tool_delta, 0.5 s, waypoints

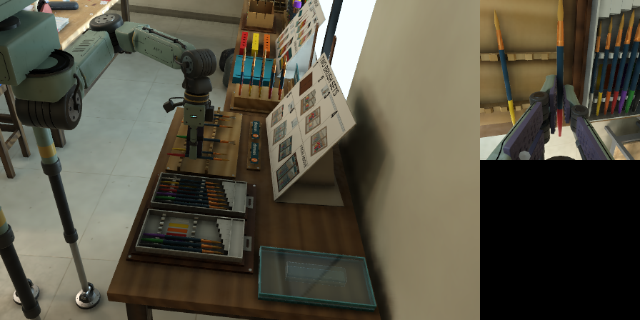R -66 648 864, -1 98 -19, -5 -19 -98, 7. Base. Camera 1517, 6 61 79, 100 -10 0

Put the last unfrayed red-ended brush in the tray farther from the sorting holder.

R499701539474500500493 B500500500
